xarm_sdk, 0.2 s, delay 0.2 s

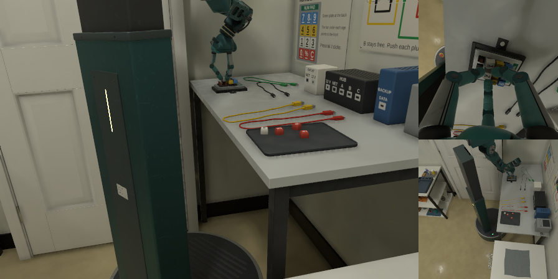R 434 170 57, 0 0 -100, 64 -77 0, 16, tips 0 -17 153, 14 8 153, -14 8 153. Base. Camera -521 -652 269, 67 65 -36, 68 -73 -4
arm.set_servo_cartesian([433.7, 170.5, 57.2, 179.8, 0.0, 39.8])
arm.set_gripper_position(93)
arm.move_thumb(0.0, -16.5, 152.6)
arm.move_index(13.8, 8.0, 152.8)
arm.move_middle(-14.4, 8.3, 152.5)
base.move(0.0, 0.0, 0.0)

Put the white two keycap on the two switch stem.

arm.set_servo_cartesian([434.3, 170.0, 56.1, 179.8, 0.0, 39.8])
arm.set_gripper_position(127)
arm.move_thumb(0.0, -19.5, 152.6)
arm.move_index(17.1, 10.1, 152.7)
arm.move_middle(-16.4, 9.3, 152.5)
base.move(0.0, 0.1, 0.0)
